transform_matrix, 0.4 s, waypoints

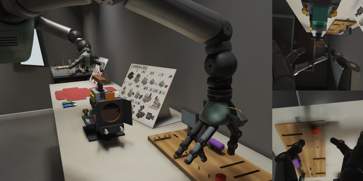R 474 -618 98, -1 0 -100, -98 18 1, 68, tips 0 -44 145, 23 103 129, 0 42 147, -23 103 129. L 413 106 256, -15 -87 -47, 98 -17 1, 66, tips 0 43 145, 23 -102 130, 0 -41 146, -23 -103 129. Base. Camera -4 -1038 406, 48 85 -21, 86 -50 -5
right matrix: -0.176 -0.984 -0.008 0.474 -0.984 0.176 0.004 -0.618 -0.003 0.008 -1.000 0.098; gripper: 0.068; thumb: 0.000 -0.044 0.145; index: 0.023 0.103 0.129; middle: 0.000 0.042 0.147; ring: -0.023 0.103 0.129
left matrix: 0.086 0.985 -0.150 0.413 0.460 -0.173 -0.871 0.106 -0.884 0.005 -0.468 0.256; gripper: 0.066; thumb: 0.000 0.043 0.145; index: 0.023 -0.102 0.130; middle: 0.000 -0.041 0.146; ring: -0.023 -0.103 0.129
base: 0.000 0.000 0.000

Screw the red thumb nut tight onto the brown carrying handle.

right matrix: -0.175 -0.984 0.001 0.475 -0.984 0.175 -0.001 -0.633 0.001 -0.001 -1.000 0.078; ring: -0.023 0.102 0.130
left matrix: 0.086 0.985 -0.151 0.413 0.459 -0.173 -0.871 0.107 -0.884 0.005 -0.467 0.256; index: 0.023 -0.104 0.129; middle: 0.000 -0.041 0.147
